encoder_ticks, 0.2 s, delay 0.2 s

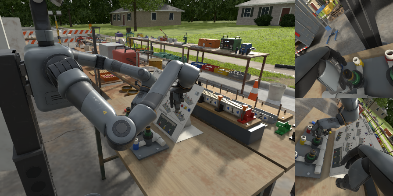R joints 17 55 1 111 87 -89 -35, 525 -299 277, -1 0 -100, 42 91 0, 37, tips 16 20 123, 26 74 124, 6 74 125, -13 40 66. L joints 68 28 -71 86 110 -83 -88, 453 -45 150, 0 0 -100, 89 45 0, 47, tips 17 -15 124, 26 -79 125, 6 -78 125, -13 -40 67. Torso joints 769. Base. Camera -14 -903 665, 49 78 -39, 85 -53 0
2240,2673,2063,3310,3033,1040,1646,37,16,20,123,26,74,124,6,74,125,-13,40,66,2822,2368,1237,3023,3299,1107,1048,47,17,-15,124,26,-79,125,6,-78,125,-13,-40,67,769,0,0,2048

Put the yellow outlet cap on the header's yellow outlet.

2241,2673,2061,3310,3032,1040,1647,38,16,20,123,26,74,125,6,74,125,-13,41,66,2799,2471,1277,3112,3295,1196,1220,47,17,-15,124,26,-79,125,6,-78,125,-13,-40,66,769,0,0,2048
